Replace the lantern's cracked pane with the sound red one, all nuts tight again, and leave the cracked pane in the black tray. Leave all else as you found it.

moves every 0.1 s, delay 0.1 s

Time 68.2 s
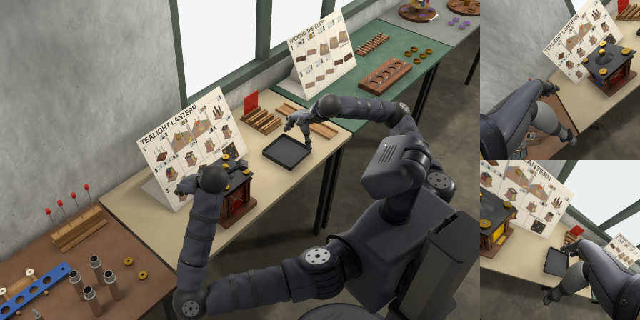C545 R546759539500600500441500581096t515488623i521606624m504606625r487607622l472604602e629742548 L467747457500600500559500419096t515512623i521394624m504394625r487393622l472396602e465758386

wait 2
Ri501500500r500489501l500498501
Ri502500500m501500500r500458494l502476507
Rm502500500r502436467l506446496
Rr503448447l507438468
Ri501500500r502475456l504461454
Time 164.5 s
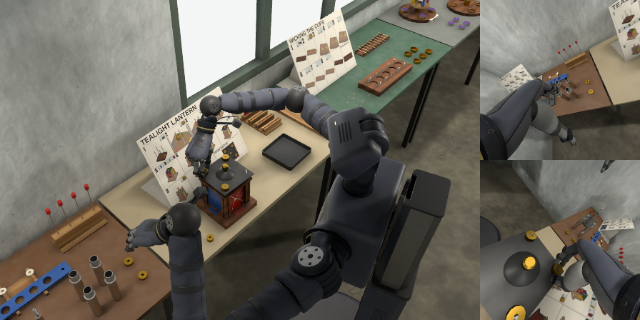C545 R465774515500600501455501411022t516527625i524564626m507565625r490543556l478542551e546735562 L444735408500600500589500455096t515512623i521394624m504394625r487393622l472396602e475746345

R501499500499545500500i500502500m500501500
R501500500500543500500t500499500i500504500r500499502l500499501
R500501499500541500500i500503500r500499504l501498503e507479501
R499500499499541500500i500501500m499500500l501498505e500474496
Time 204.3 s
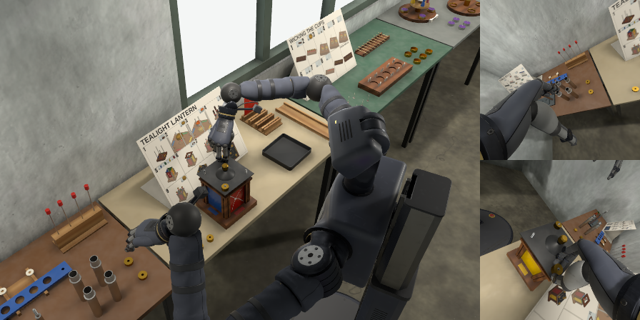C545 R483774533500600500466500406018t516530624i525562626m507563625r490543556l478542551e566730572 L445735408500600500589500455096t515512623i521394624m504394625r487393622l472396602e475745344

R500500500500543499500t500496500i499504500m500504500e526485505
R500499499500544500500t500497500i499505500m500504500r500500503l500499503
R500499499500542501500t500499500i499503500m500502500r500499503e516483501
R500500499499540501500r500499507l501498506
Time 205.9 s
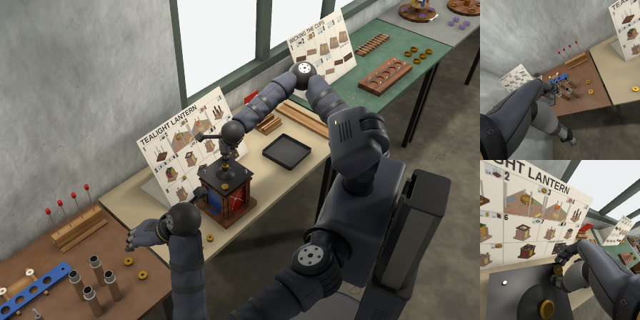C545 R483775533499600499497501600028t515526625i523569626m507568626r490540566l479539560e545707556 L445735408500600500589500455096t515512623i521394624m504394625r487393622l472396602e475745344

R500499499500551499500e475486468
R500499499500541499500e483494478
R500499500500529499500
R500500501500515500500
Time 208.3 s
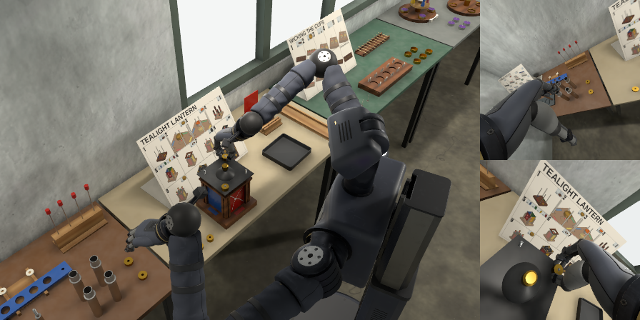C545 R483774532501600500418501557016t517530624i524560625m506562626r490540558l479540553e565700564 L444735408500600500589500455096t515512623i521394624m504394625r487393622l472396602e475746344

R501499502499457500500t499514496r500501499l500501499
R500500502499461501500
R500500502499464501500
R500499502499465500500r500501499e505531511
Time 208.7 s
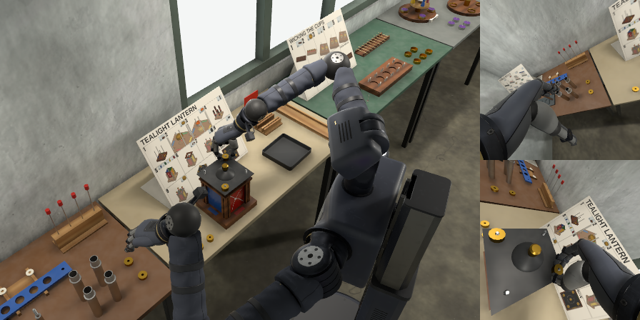C545 R483774532500600501400500495016t516530624i524560625m506562626r490542557l478541551e577707570 L444735408500600500589500455096t515512623i521394624m504394625r487393622l472396602e475746344

R499499502499464500500e499541511
R500500502499463500500e494542508
R500500502499459500500e485538503
R499500502499453499500
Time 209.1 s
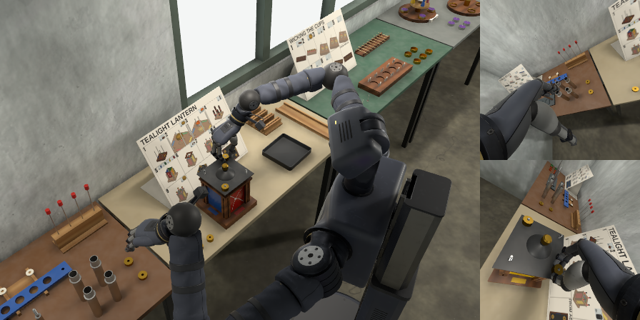C545 R483774532500600501417501444016t516530624i524560625m506562626r490542556l478541551e576721574 L445735408500600500589500455096t515512623i521394624m504394625r487393622l472396602e475745344

R499499502499455499500
R499499502498464500500
R499499501498477500500
hold
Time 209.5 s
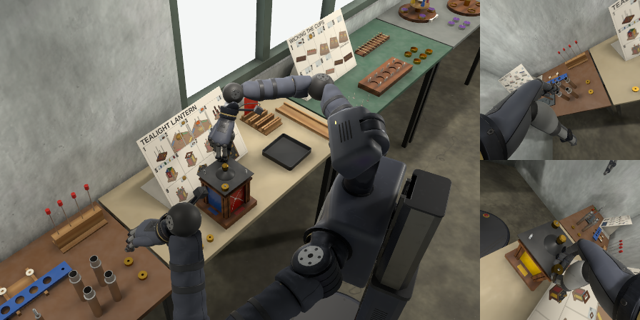C545 R483774533500600500465500406016t517530624i525560626m506562626r490542556l478541551e565730572 L445735408500600500589500455096t515512623i521394624m504394625r487393622l472396602e475746344

hold
Rt498512497
R499499501500503499500t499506499i499496499m500497499
R499500501500508499500t500499500i500501500m500501500
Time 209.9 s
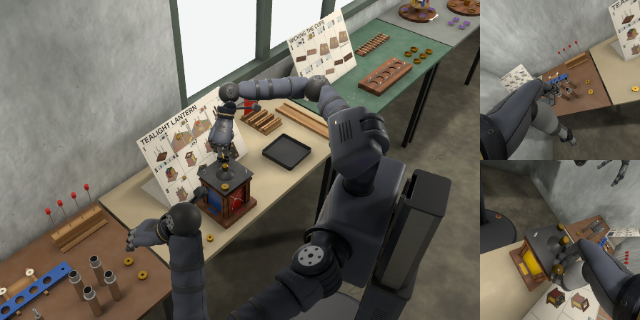C545 R483774533499600500473500404016t517530624i525560626m506562626r490542556l478541551e563730571 L445735408500600500589500455096t515512623i521394624m504394625r487393622l472396602e475745344

R499500501500517500500t500499500i500502500m500502500
R499500501500527500500t500497500i500503500m500503500
R500500501499537499500t500497500i500504500m500504500e527491507
R500500500499544499500t500496500i500506500m500504500r500499502l500499501e527482505
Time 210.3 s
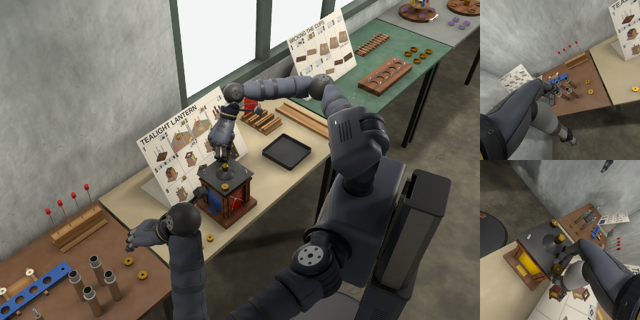C545 R483774533500600500457500410020t517529625i525563626m507564626r490542556l478541551e568730573 L444735408500600500589500455096t515512623i521394624m504394625r487393622l472396602e475745344

R501499500500544500500t499498499i499505499r500499504l500499503
R501499499500542500500i499503499m500501499l501497504
R500500499500541500500t499501500i499500500r500499506l501499505
R499500500500540500500e499483497
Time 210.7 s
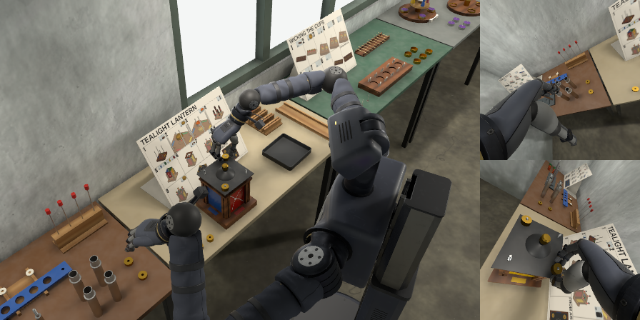C545 R483774533501600500412501452028t516525624i524568625m507568626r490541559l478540553e578723574 L445735408500600500589500455096t515512623i521394624m504394625r487393622l472396602e475746344

R499500500500540500500r500499505l500500503
R500499500500542500500r500500502e484483493
R500500500500546500500r500500502l500500502
R499500500501550500500
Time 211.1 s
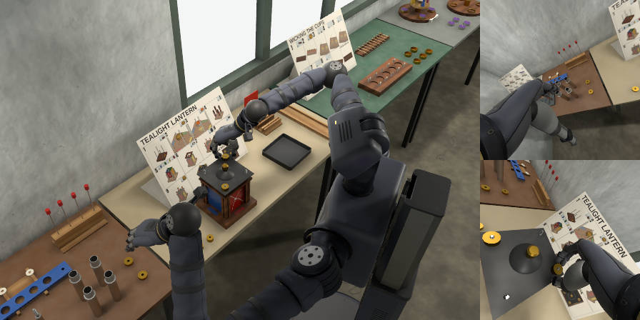C545 R483774533501600499400501510027t516526625i524568626m507568625r490540565l479539558e575716572 L445735408500600500589500455096t515512623i521394624m504394625r487393622l472396602e475746344

R499500500501553499500e456487482
R500500500500554499500
R500500500500555499500e453490474
R500500500501555499500
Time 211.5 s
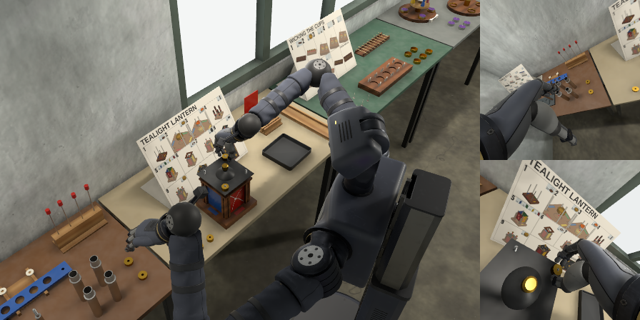C545 R483774533500600499433501574027t515526625i524568626m507568625r490540566l479539559e559711565 L445735408500600500589500455096t515512623i521394624m504394625r487393622l472396602e475745344

R500500499501554499500e459488468
R501501499500554498500e466479464
R501500499500554498500e471477463
R500499499500551499500e476484468
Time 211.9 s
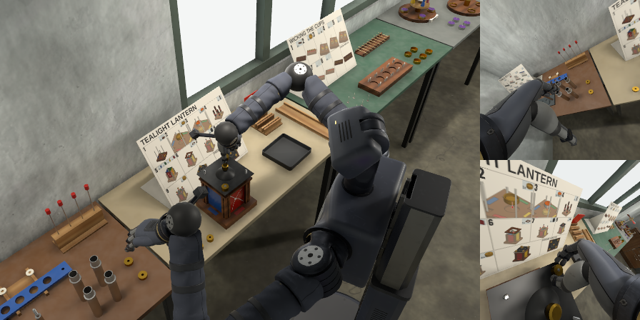C545 R483775533500600500517500598027t515526625i524568626m507568625r490540566l479539559e542705552 L444735408500600500589500455096t515512623i521394624m504394625r487393622l472396602e475746344

R500499500500542500500
R500499500500529500500e490503490
R500500500499514499500
R500500500
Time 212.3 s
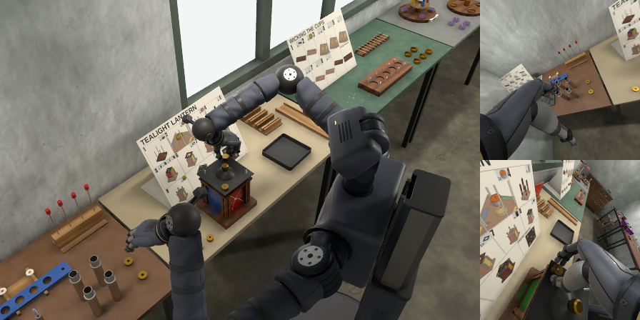C545 R483774533500600500571500570027t515526625i524568626m507568625r490540566l479539559e534702543 L444735408500600500589500455096t515512623i521394624m504394625r487393622l472396602e475746344

R501500500500500500500
hold
R500500500
Rt500506500i500494500m500495500
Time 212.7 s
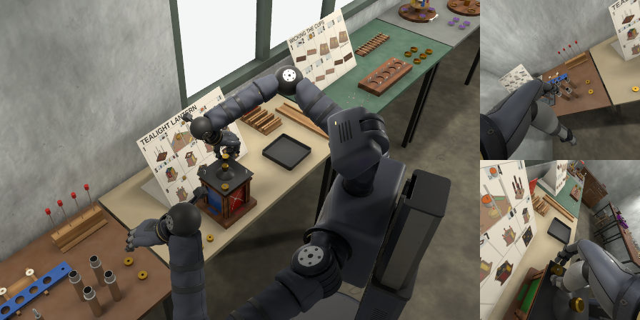C545 R483774533500600500574500567027t515526625i524568626m507568625r490540566l479539559e534703543 L445735408500600500589500455096t515512623i521394624m504394625r487393622l472396602e475746344

hold
R500500500500499500500i500494500m500495500
R501500500500498500500t500500499i500494499m500495500
R501500501500497500500t500504499i500498499m500499500
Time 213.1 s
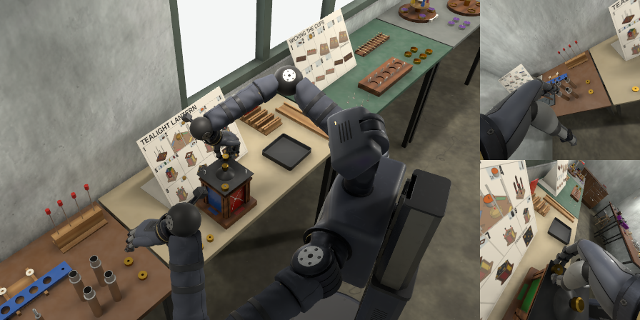C545 R483774533500600500573500568020t515529625i524563626m507564625r490540566l479539559e534703543 L444735408500600500589500455096t515512623i521394624m504394625r487393622l472396602e475746344

R500500500500496500500t500509498i499497499m500498499r500500499l500500499
R500500500500493500500t501516496i499496498m499497498r500500497l500500497
R500500500500484500500t501516496i499494499m499496498l501500497
R501500500500474500500i499493498m500495498r500500497
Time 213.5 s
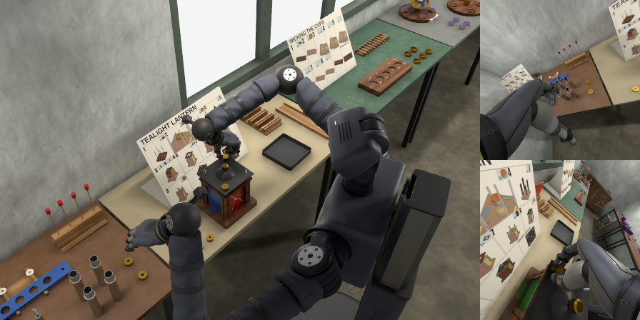C545 R483774533500600500566500575017t516530625i524562625m506563625r490540564l478539557e534702543 L444735408500600500589500455096t515512623i521394624m504394625r487393622l472396602e475746344

R501500501500461500500m500495498r500500497l501501498e517488510
R501500501499451500500t499513496l500500498
R501500501500447500500t499514496r500500497l500500498
R501500501500446501500r500500497l500500498e535494525
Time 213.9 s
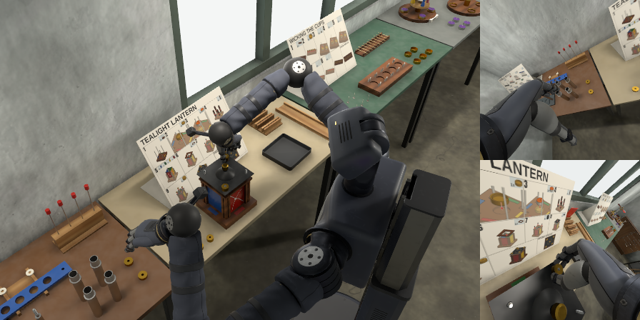C545 R483774533500600499511501599016t516530625i524561625m506562625r490540561l479540555e541698548 L444735408500600500589500455096t515512623i521394624m504394625r487393622l472396602e475746344

R501500501500445501500
R501500502500445500500r500501497l500501498e543505529
R501500502500446500500
R501500502499447500500e546515527
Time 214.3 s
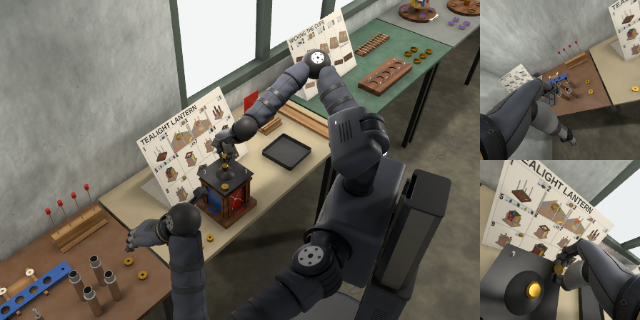C545 R483774532501600500435501576016t517530625i524561625m506562625r491541558l479540552e557698559 L445735408500600500589500455096t515512623i521394624m504394625r487393622l472396602e475746344

R501500502499450501500t498514496r499501499l500501499
R500500502500454501500
R500500502500458501500e523514511
R500500502499461501500r500502499
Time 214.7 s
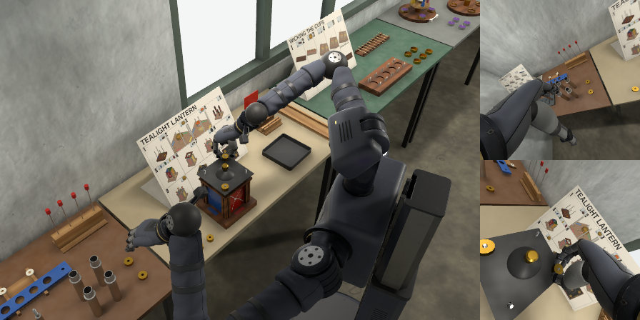C545 R483774532501600500401501515016t516531625i524562625m506562625r490542556l478541551e573705568 L445735408500600500589500455096t515512623i521394624m504394625r487393622l472396602e475746344

R499500502499463501500e511523510
R499500502499464501500e504534511
R499500502499463500500e496539509
R499500501500462500500e490540506
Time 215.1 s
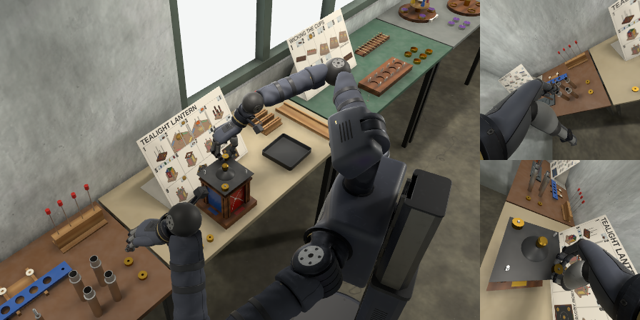C545 R483774533500600500408500461016t516531625i524562625m506563625r490543556l478542551e578714572 L445734408500600500589500455096t515512623i521394624m504394625r487393622l472396602e475745344

R499500501500457500500t497513496e483538502
R499500502499453500500
R499500501498457500500
R499500501499466500500
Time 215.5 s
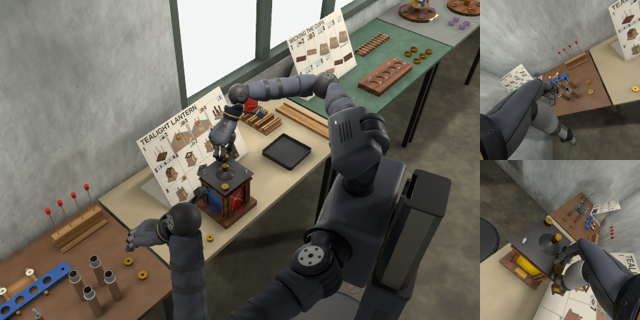C545 R483774533500600501443501418016t516531624i524562625m506563625r490543556l478542551e571728573 L445734408500600500589500455096t515512623i521394624m504394625r487393622l472396602e475746344

R499500500499479500500
hold
hold
R499500500500503500500t498510497i499494498
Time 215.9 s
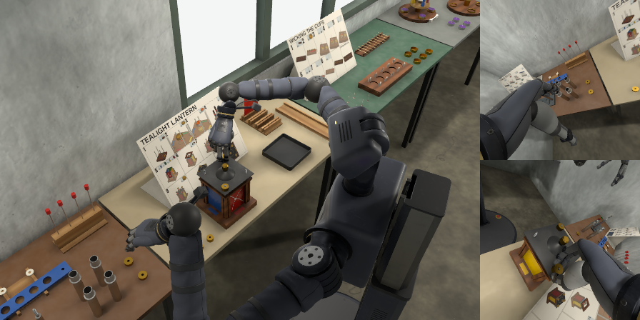C545 R483774533500600499473499404016t515531624i524562625m506563625r490543556l478542551e563731571 L445735408500600500589500455096t515512623i521394624m504394625r487393622l472396602e475746344

R499500500500507500500t499504499i499498499m500498499
R499500500500517500500t500499500i500501500m500501500
R499500501500527500500t500498500i500502500m500502500e520493506
R499500501500537500500t500498500i500503500m500503500
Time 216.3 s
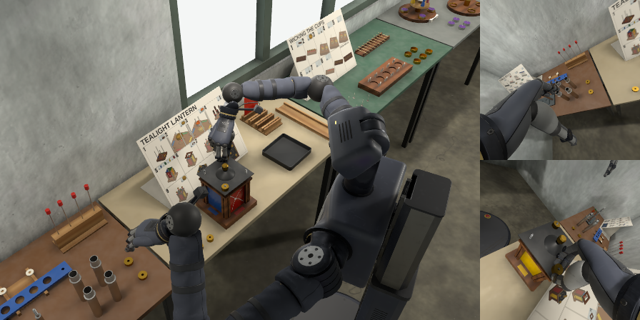C545 R483774533500600500461500408018t515530625i524562625m506563625r490543556l478542551e566731572 L445735408500600500589500455096t515512623i521394624m504394625r487393622l472396602e475746344

R500500500500544500500t500497500i500504500m500504500e526484505
R501499500500544500500m500502500
R501499499500542500500t501497500r500499501l500500501
R500500499499540500500t500499500r500498504l500500503e507485499
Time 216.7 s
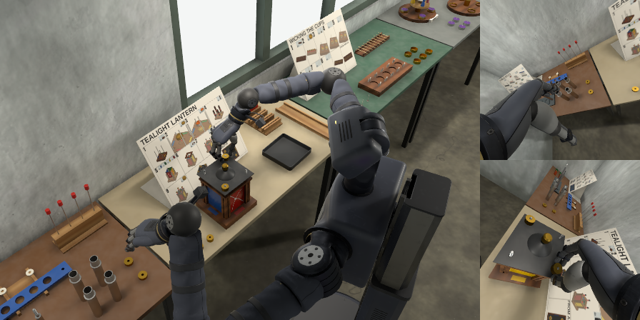C545 R483774533500600500412501452026t515527625i524567625m506567625r490543556l478542551e577725574 L445735408500600500589500455096t515512623i521394624m504394625r487393622l472396602e475745344

R499500500499540500500i499500500m500501500r500499503l500499503
R499499500500540500500r500498506l501498506e492483495
R500500500501542500500r500499504l500499503
R500500500501546500500l500500503
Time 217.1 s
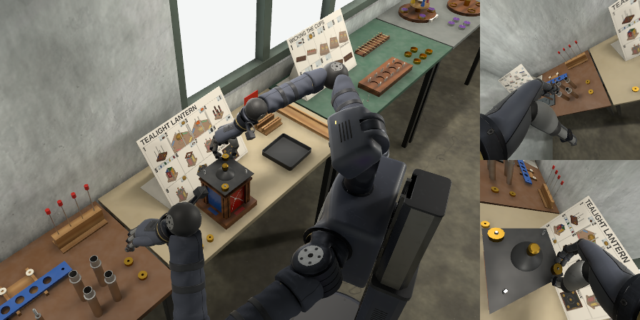C545 R483774533500600500400500509027t515526625i524568626m506568625r490541561l478540556e577718573 L445735408500600500589500455096t515512623i521394624m504394625r487393622l472396602e475746344

R499500500500550500500r500500502l500500502e463486486
R499500500500553500500r500500502
R500500500500554499500r500500502e453486477
R500500499500555499500r500500502
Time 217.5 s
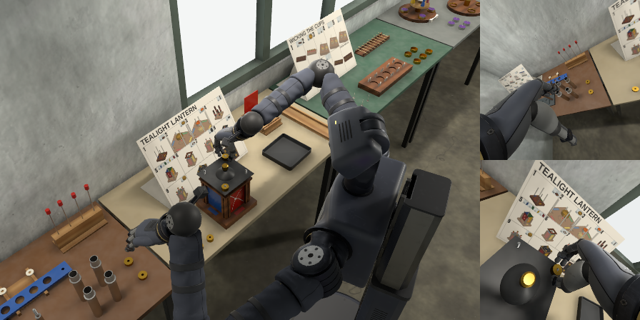C545 R483774533499600499433500574027t515526625i523568625m506568625r490540564l478540558e564713568 L445735408500600500589500455096t515512623i521394624m504394625r487393622l472396602e475745344

R500500499501555499500l501499501e455493472
R500501499500554498500e459483466
R501500499500554498500e466475463
R501499500500554498500e470478463
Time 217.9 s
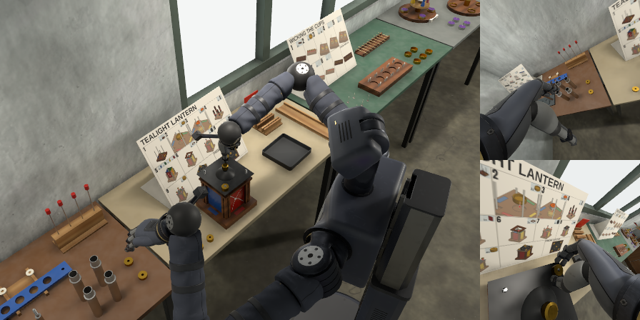C545 R483775533499600499497501600027t515526625i523568625m506568625r490540566l479539559e545708556 L444735408500600500589500455096t515512623i521394624m504394625r487393622l472396602e475746344

R500499500500551499500e477487470
R500499500500542500500
R500500500500529499500e489500488
R500500500500514499500
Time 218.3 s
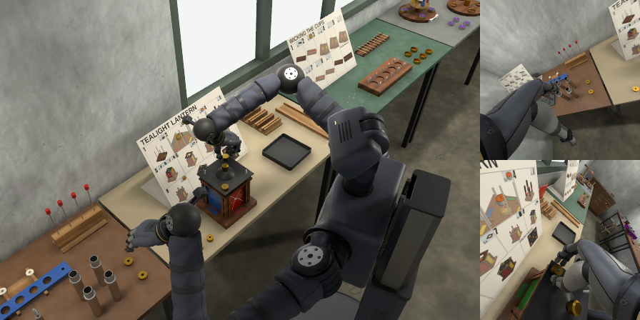C545 R483774533500600500565500576027t515526625i523568625m506568625r490540566l479539560e535702544 L444735408500600500589500455096t515512623i521394624m504394625r487393622l472396602e475746344

R500499499500504500500
R501500499
hold
hold
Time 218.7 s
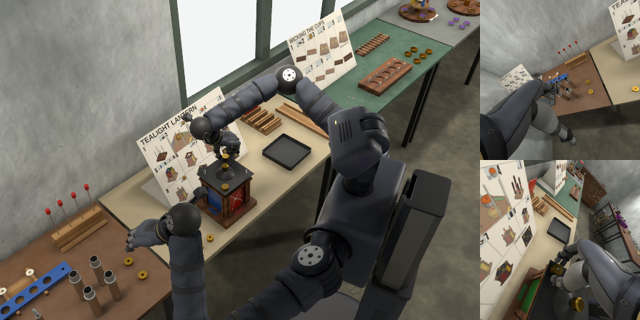C545 R483774533500600500574500567027t515526625i523568625m506568625r490540566l479539560e534701542 L445735408500600500589500455096t515512623i521394624m504394625r487393622l472396602e475745344

R500500501500499500500t500503500i500498500m501499500
Rt500506500i500495500m501496500
R500500500500498500500t500506500i500495500
R500500500500497500500t500501500i500494500m500496501
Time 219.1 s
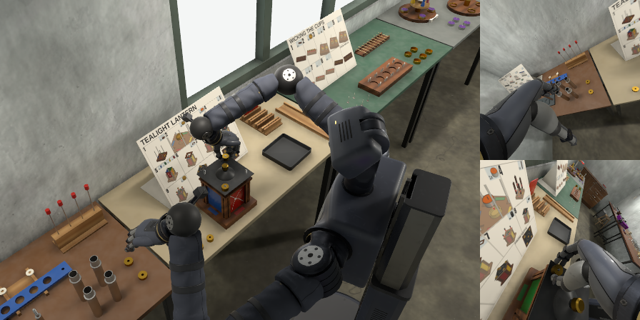C545 R483774533500600500573500568022t515528625i523565626m507566625r490540566l479539560e534702542 L445735408500600500589500455096t515512623i521394624m504394625r487393622l472396602e475745344

R500500500500496500500i500494500m500496500
R501500500500494500500i500494500m500495500
R501500500500486500500t500504499i500498499m500499499
R500500500500476500500t500510498i499497499m499498499r500500499l500500499
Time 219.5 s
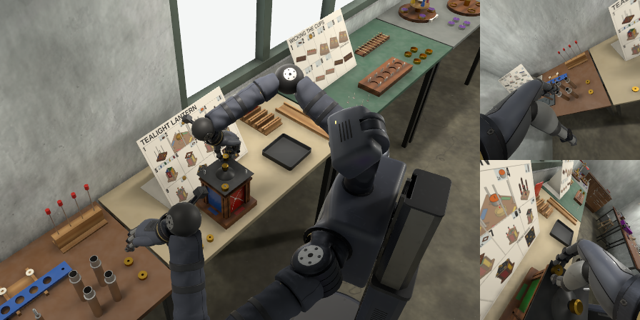C545 R483774533500600500567500574019t515527625i524560626m507562626r490540566l479539560e534701543 L445735408500600500589500455096t515512623i521394624m504394625r487393622l472396602e475745344

R500500499500463500500t500515496i499496498m499497498r500500497l500500497e515489508
R501499500500453500500t500516496i499493498m499495498l501500497
R501499501499448500500i499493497r500500497
R501499501499446501500i499492497m500494498r500500497l501501497e535493524
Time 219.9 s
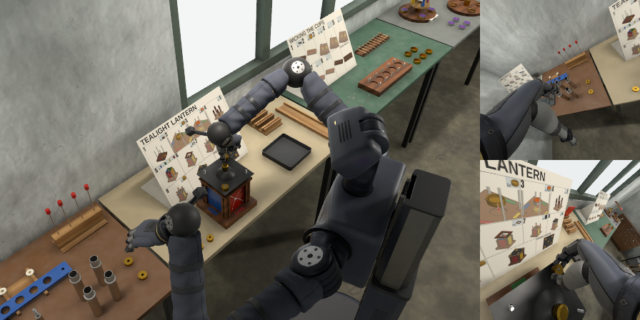C545 R483774533501600500515500599017t516530625i524561626m506562625r490540563l479539557e540697547 L444735408500600500589500455096t515512623i521394624m504394625r487393622l472396602e475745344

R501500501500446501500
R501499501500446501500i499493498r500500497
R501499501500446500500m500495498r500500497l500500498e546510531
R501500501500446500500
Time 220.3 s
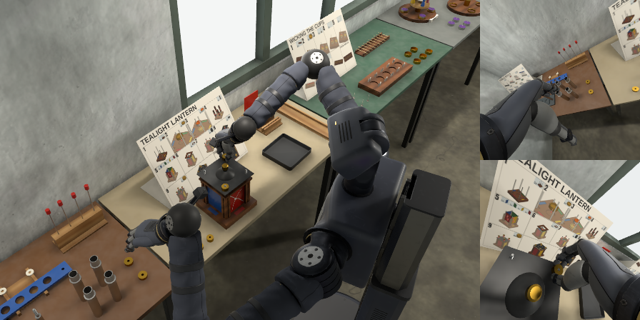C545 R483774533501600499439501579016t516530625i524560625m506562625r490540560l479540554e556697558 L444735408500600500589500455096t515512623i521394624m504394625r487393622l472396602e475746344

R501500502500450501500e542515523
R501500502499453501500r499501498l500501498
R501499502499457501500
R500499502499461501500
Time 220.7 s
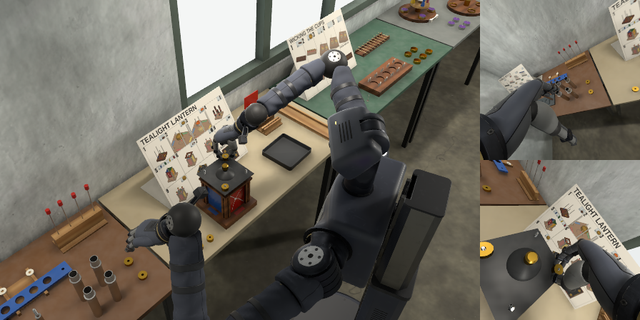C545 R483774532501600500402501517016t516530625i524561626m506562625r490541557l479540552e573703567 L445735408500600500589500455096t515512623i521394624m504394625r487393622l472396602e475746344

R500500502500464501500t499514496r500502499l500501499
R500499502500464501500e504530510
R499499502499463500500e499541511
R499500502499463500500e493542508
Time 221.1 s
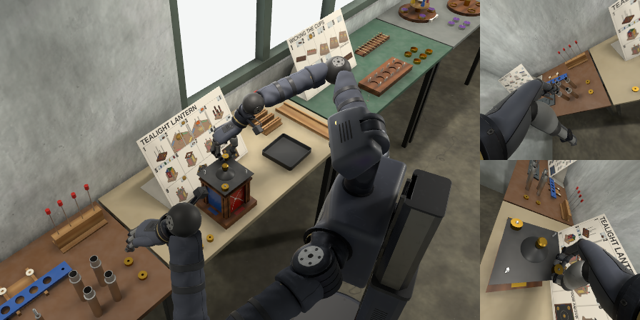C545 R483774532500600501405500470016t516530625i524560626m506562625r490542556l478541551e578712572 L445735408500600500589500455096t515512623i521394624m504394625r487393622l472396602e475746344

R499500502499459500500e483539503
R499500502499453500500
R499500502499455500500
R499499502499464500500
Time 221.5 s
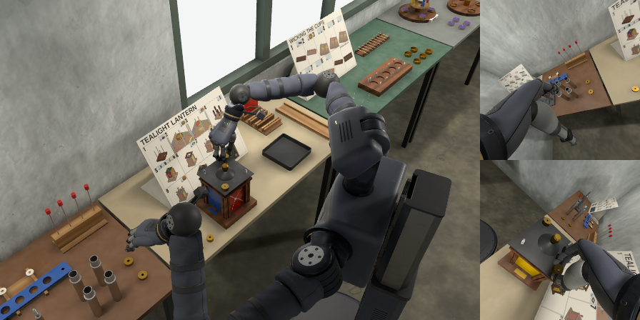C545 R483774533500600500447500415016t516530625i524561626m506563625r490543556l478542551e571728573 L445735408500600500589500455096t515512623i521394624m504394625r487393622l472396602e475745344

R499499501499477500500
R499499501499490499500
hold
hold
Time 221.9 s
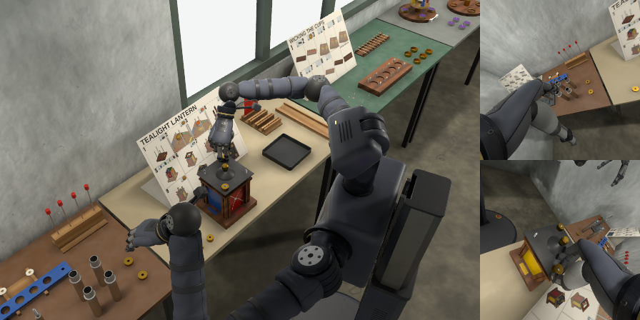C545 R483774533500600500474500404016t516531625i524561626m506563625r490543556l478542551e563730571 L445735408500600500589500455096t515512623i521394624m504394625r487393622l472396602e475745344

R499500501500504500500t499509497i498494498m500495498
R499500501500508500500t500503499i500498499m500499499
R499499501500517500500t500499500i500501500m500501500
R499499501500527499500t500498500i500503500m500502500
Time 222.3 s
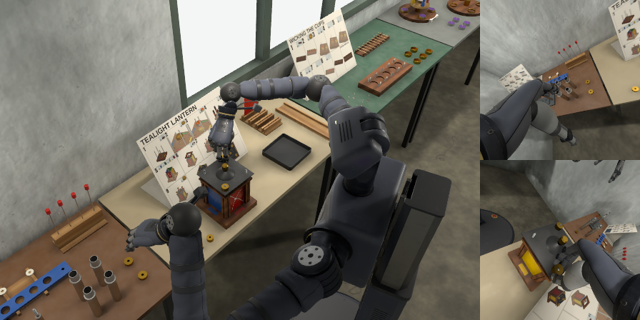C545 R483774533500600500466500406018t515530625i525561626m506563625r490543556l478542551e564730571 L445734408500600500589500455096t515512623i521394624m504394625r487393622l472396602e475745344

R499500501500537499500t500497500i500504500m500503500e527491507
R500500501500544500500t500496500i500505500m500504500e527482505
R501500500500544501500i499505500m500503500r500498503l500499501
R501499499499542501500r500498506l500498505
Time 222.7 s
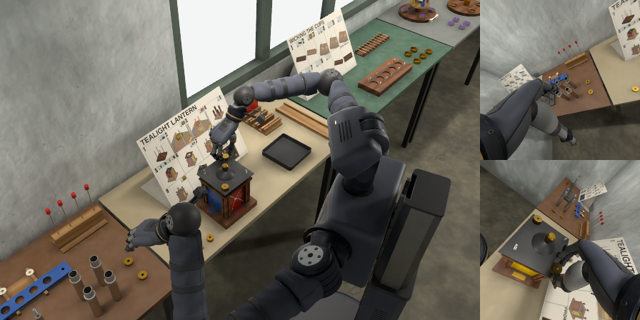C545 R483774533500600500421501439026t515526625i525567626m506567625r490542556l478542551e574726574 L445735408500600500589500455096t515512623i521394624m504394625r487393622l472396602e475745344

R500500499499540500500i499501500r500499504l500499504e508484499
R499500500500540500500t500501500r500500503l501499506
R500500500500540500500r500500502e492482495
R500500499500542500500l501499504
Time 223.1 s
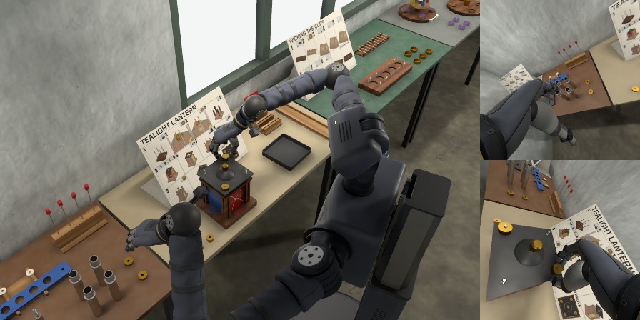C545 R483774533500600500401500487028t515525625i524569626m506568625r490541561l478540555e578719574 L445735408500600500589500455096t515512623i521394624m504394625r487393622l472396602e475746344

R500500500500546499500r500500502l500500502
R499500500500551499500r500500502e463485486
R499500500500553500500r500500502l500500501
R499500500501554500500r500500502e453486476
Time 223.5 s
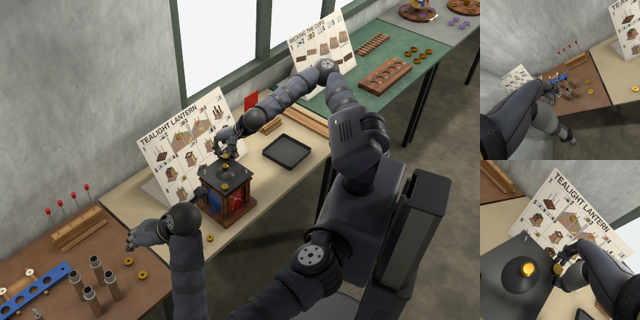C545 R483774533500600499415501552027t515526625i524568626m506568625r490541564l479539559e568713570 L445735408500600500589500455096t515512623i521394624m504394625r487393622l472396602e475745344

R500500500501554499500
R500499500500555498500
R500501499500555498500e459489469
R501501499500554498500e465478464
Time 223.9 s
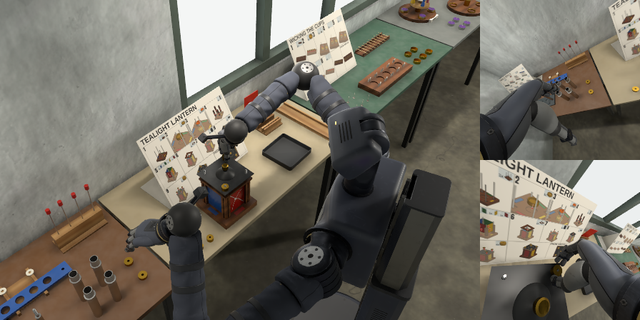C545 R483774533499600499478500597028t515526625i524568626m506568625r490541566l479539560e549710560 L445735408500600500589500455096t515512623i521394624m504394625r487393622l472396602e475746344

R501499499500554499500e471478464
R501499499500551499500e476486469
R500500500500541499500e482494478
R499500500500529499500
